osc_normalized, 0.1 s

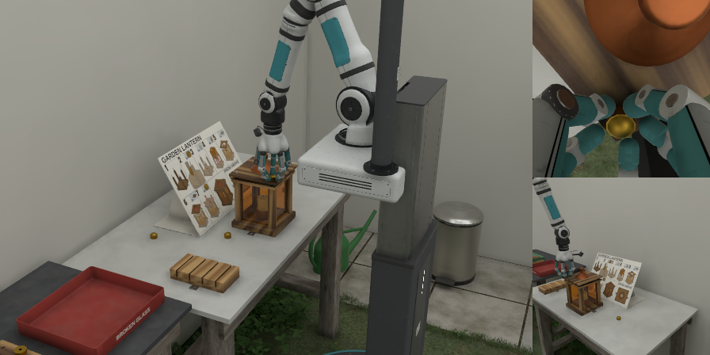R 372 -60 223, 0 0 -100, -100 -6 0, 29, tips 0 -22 146, 19 -9 145, 18 13 146, -8 22 146, -23 -6 146. Base. Camera -486 1676 1073, 41 -81 -41, -89 -45 -1

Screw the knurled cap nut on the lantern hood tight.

[-0.001, 0.001, 0.014, 0.000, 0.000, 0.000, 0.56, 0.000, 0.004, 0.006, 0.000, 0.000, 0.000, -0.005, -0.006, 0.003, -0.006, -0.005, 0.003, 0.007, -0.003, 0.003, 0.000, 0.000, 0.000]
